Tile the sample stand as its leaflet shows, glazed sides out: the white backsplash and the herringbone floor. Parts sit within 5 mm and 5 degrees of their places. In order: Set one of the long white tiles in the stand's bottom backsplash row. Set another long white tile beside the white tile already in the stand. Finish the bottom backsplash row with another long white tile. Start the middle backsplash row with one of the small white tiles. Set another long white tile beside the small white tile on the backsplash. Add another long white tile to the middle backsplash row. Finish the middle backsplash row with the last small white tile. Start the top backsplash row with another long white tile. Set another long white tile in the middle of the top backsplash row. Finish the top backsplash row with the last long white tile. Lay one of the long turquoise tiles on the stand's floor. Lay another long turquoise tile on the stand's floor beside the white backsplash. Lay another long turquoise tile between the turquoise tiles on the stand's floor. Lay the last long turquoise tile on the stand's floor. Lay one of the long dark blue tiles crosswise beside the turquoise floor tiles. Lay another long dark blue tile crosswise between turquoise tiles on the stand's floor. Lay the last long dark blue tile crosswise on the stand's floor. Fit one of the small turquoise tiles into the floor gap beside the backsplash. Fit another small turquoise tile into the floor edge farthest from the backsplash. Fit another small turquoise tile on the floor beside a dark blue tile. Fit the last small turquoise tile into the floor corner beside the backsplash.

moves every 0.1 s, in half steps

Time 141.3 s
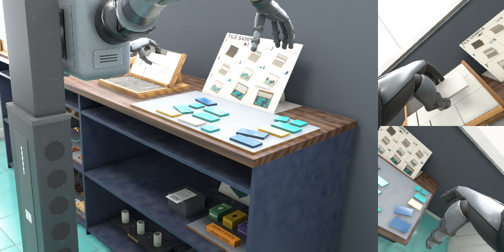C518 R555550574500600499577501564096t517487622i529606623m506607625r482607621e485505488 L459594764556568548448573456046t516487624i526425625m506425625r487458557e358591666

L483468599524500473500
L488474597521500476500
L498482584514498482500
L510496560508498490500
L516504535
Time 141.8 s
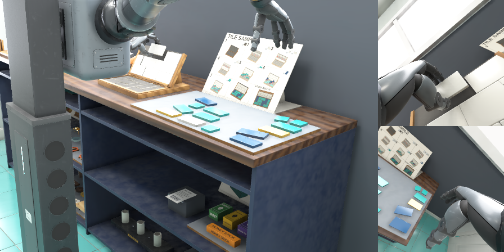C518 R555550574500600499577501564096t517487622i529606623m506607625r482607621e485505488 L458590787565551556461586467046t516487624i526425625m506425625r487458557e365585680

L510504513
L504500502
hold
hold
L500500500
